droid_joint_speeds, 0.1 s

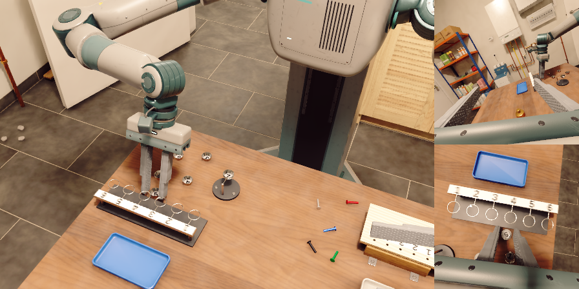R joints 72 44 -76 123 -120 91 70, 586 -185 22, 34 3 -94, 10 -99 0, 32. L joints 43 45 -13 83 126 -76 104, 675 285 240, 24 -97 -7, -93 -21 -30, 128. Torso joints 607. Camera 1054 235 785, -62 -34 -71, -48 88 -1

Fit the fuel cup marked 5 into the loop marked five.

[0.00, 0.00, 0.00, 0.00, 0.00, 0.00, 0.00, 0.86, 0.00, 0.00, 0.00, 0.00, 0.00, 0.00, 0.00, 0.00, 0.000]
